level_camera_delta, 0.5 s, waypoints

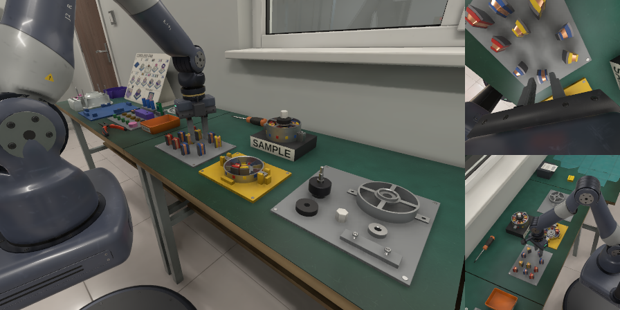R -118 279 685, 0 100 0, 91 0 42, 30. Base. Camera 343, -2 45 89, 100 6 0

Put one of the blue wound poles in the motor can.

R499517500 B500500500
